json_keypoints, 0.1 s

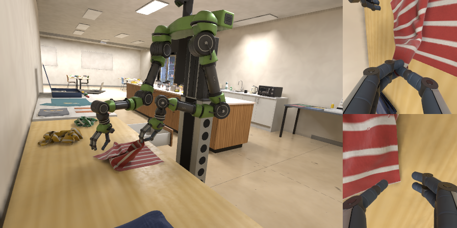R 556 -35 864, 30 15 -94, 84 42 34, 46, tips 0 -32 145, 12 31 146, -12 31 147. L 368 145 945, 69 -1 -72, -72 1 -69, 0, tips 0 0 143, 12 -1 145, -12 -5 148. Base. Camera 784 1032 1309, -54 -81 -21, -84 54 7
{"right": {"points": [520.0, -53.9, 976.5, 528.2, -49.3, 852.4, 583.8, -21.5, 874.7], "thumb": [0.0, -32.0, 145.4], "index": [11.5, 31.2, 146.5], "middle": [-11.5, 31.1, 146.7]}, "left": {"points": [284.9, 146.5, 1031.3, 360.9, 145.2, 937.9, 375.3, 145.1, 951.8], "thumb": [0.0, 0.2, 143.1], "index": [11.5, -0.6, 144.7], "middle": [-11.5, -4.5, 147.5]}, "base": [0.0, 0.0, 0.000]}

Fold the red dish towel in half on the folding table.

{"right": {"points": [520.0, -53.7, 966.0, 528.0, -49.1, 841.9, 583.8, -21.2, 864.2], "thumb": [0.0, -32.8, 145.3], "index": [11.5, 30.6, 146.4], "middle": [-11.5, 31.4, 146.7]}, "left": {"points": [284.8, 146.6, 1030.4, 360.9, 145.5, 937.2, 375.3, 145.4, 951.0], "thumb": [0.0, -22.7, 127.5], "index": [11.5, 16.2, 134.9], "middle": [-11.5, 19.5, 133.5]}, "base": [-0.1, -0.1, 0.000]}
